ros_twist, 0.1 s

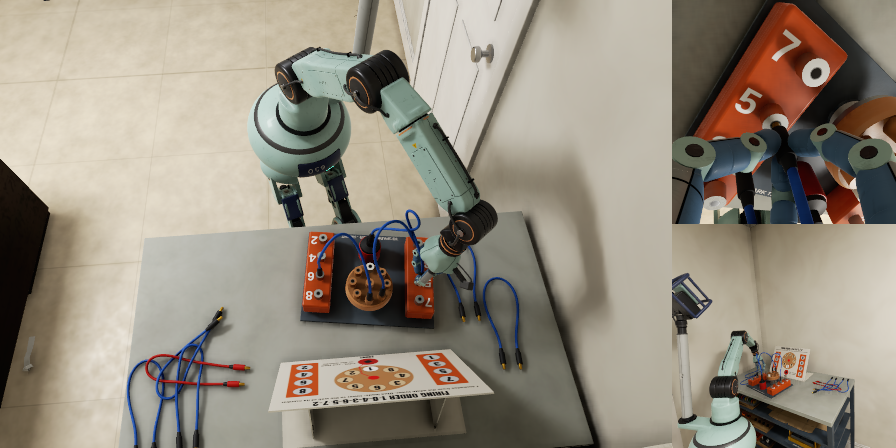R 569 38 108, -9 -27 -96, -38 -88 28, 7, tips 0 -11 144, 10 6 144, -10 6 144. Base. Camera 906 -359 1213, -44 21 -87, 44 90 0

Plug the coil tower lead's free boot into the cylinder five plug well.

twist: {linear: {x: -0.001, y: 0.003, z: -0.003}, angular: {x: 0.00, y: 0.00, z: 0.00}}
gripper: {position: 0.039}
thumb: {thumb_x: 0.000, thumb_y: 0.000, thumb_z: 0.000}
index: {index_x: 0.000, index_y: 0.000, index_z: 0.000}
middle: {middle_x: 0.000, middle_y: 0.000, middle_z: 0.000}
cmd_vel: {linear: {x: 0.000, y: 0.000}, angular: {z: 0.00}}
